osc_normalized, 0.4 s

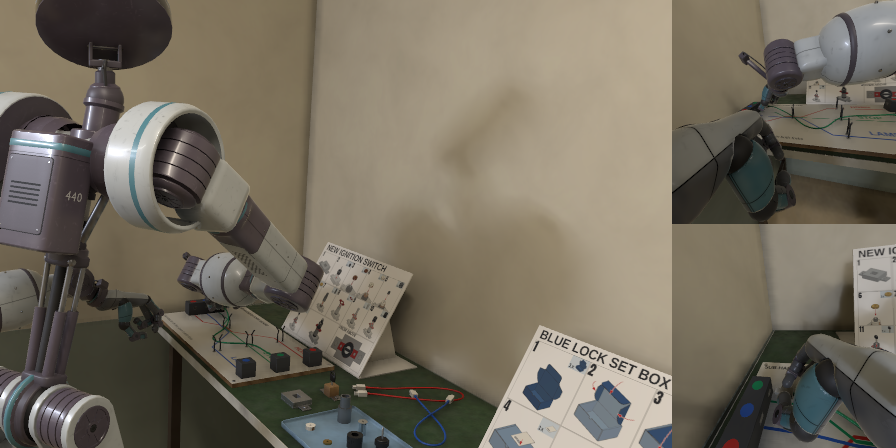R 774 178 833, 43 41 -80, 76 -64 9, 1, tips 26 42 134, 27 71 136, 9 56 79. L 453 201 831, 14 -49 -86, -98 6 -19, 10, tips 24 -37 134, 26 -79 135, 8 -54 93. Base. Camera -975 -980 1481, 90 41 -17, 42 -91 6

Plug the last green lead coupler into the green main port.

[0.009, 0.042, -0.003, -0.001, 0.000, 0.037, 1.00, 0.000, 0.000, 0.000, 0.000, 0.000, 0.000, 0.000, 0.000, 0.000, 0.000, 0.000, 0.000, 0.000, 0.000, 0.000, 0.84, 0.000, 0.000, 0.000, 0.000, 0.000, 0.000, 0.000, 0.000, 0.000, 0.000, 0.000, 0.000]
